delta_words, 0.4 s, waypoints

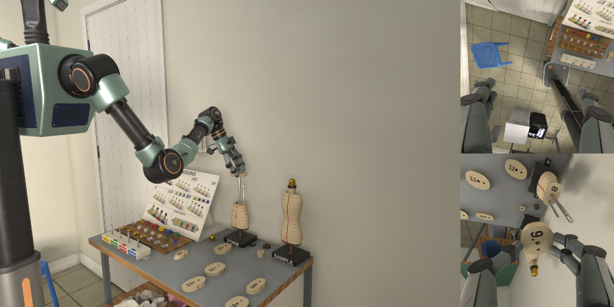R 27 263 1170, 46 89 -3, 30 -12 95, 43, tips 0 -31 145, 12 32 147, -12 26 146. L -738 44 1365, 0 100 0, 87 0 -50, 126, tips 0 75 145, 12 -74 147, -12 -74 147. Base. Camera 591, 0 16 99, 100 2 0

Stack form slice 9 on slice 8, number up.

R right 3 up 10 away 53 cw 18 tipleft 1 close 15t500511498i500488498m500495499 L right 0 B500500500
